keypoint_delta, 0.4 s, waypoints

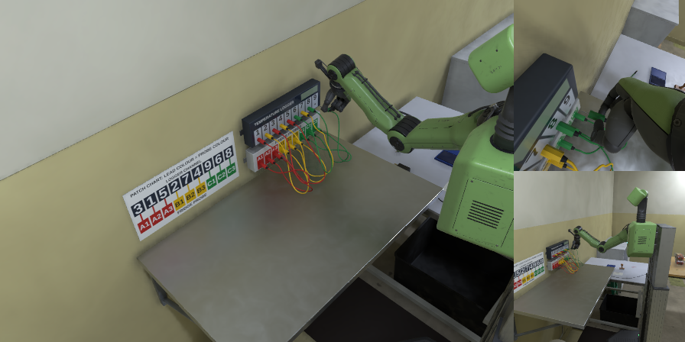R 178 857 1302, -46 89 -4, 66 37 66, 2, tips 18 34 106, 19 57 108, 7 46 62, -10 44 55. Base. Camera 1030, -5 65 76, 100 8 0

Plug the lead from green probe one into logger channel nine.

R492498510502501495497499487t501511495i502489494m500500499r500500500 B500500500
